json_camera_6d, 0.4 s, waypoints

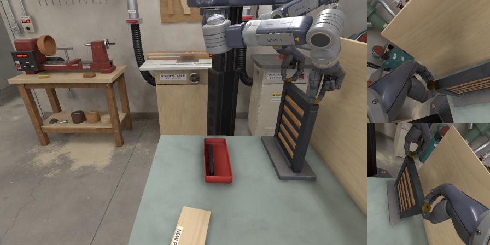R 410 -77 685, 4 89 46, 72 -34 60, 22, tips 15 27 125, 24 62 126, 6 65 125, -10 40 66, -22 39 60. L 427 -180 880, 3 88 47, -99 10 -12, 23, tips 15 -25 125, 24 -62 126, 7 -63 126, -10 -40 66, -21 -39 60. Base. Camera 578, -3 -88 -47
{"right": {"position": [0.410, -0.077, 0.685], "rotation": [-0.690, -0.313, 0.653, 0.723, -0.342, 0.600], "gripper": 0.022, "thumb": [0.015, 0.027, 0.125], "index": [0.024, 0.062, 0.126], "middle": [0.006, 0.065, 0.125], "ring": [-0.010, 0.040, 0.066], "little": [-0.022, 0.039, 0.060]}, "left": {"position": [0.427, -0.180, 0.880], "rotation": [0.154, 0.458, -0.875, -0.988, 0.096, -0.124], "gripper": 0.023, "thumb": [0.015, -0.025, 0.125], "index": [0.024, -0.062, 0.126], "middle": [0.007, -0.063, 0.126], "ring": [-0.010, -0.040, 0.066], "little": [-0.021, -0.039, 0.060]}, "base": [0.000, 0.000, 0.000]}

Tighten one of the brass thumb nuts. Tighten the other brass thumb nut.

{"right": {"position": [0.410, -0.076, 0.685], "rotation": [-0.638, -0.337, 0.693, 0.770, -0.320, 0.552], "gripper": 0.005, "thumb": [0.016, 0.044, 0.120], "index": [0.023, 0.056, 0.123], "middle": [0.006, 0.058, 0.123], "ring": [-0.010, 0.040, 0.061], "little": [-0.020, 0.039, 0.056]}, "left": {"position": [0.426, -0.179, 0.881], "rotation": [0.084, 0.466, -0.881, -0.996, 0.063, -0.062], "gripper": 0.004, "thumb": [0.017, -0.045, 0.119], "index": [0.023, -0.055, 0.123], "middle": [0.006, -0.054, 0.122], "ring": [-0.010, -0.040, 0.063], "little": [-0.020, -0.039, 0.057]}, "base": [0.000, 0.000, 0.000]}
